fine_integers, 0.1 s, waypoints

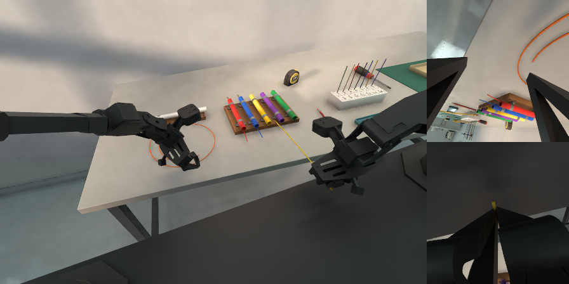R 133 -136 79, 17 -1 -98, 2 100 -1, 1. L 346 162 82, 9 -47 -88, 97 22 -2, 66. Camera -59 187 524, 70 -16 -70, -31 -95 -9
13314,-13641,7901,331,29669,-116,53,34579,16156,8184,16922,21372,-4538,6600

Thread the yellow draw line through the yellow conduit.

13054,-12832,7626,1001,29824,-167,0,34589,16119,8246,16986,21322,-4377,6600
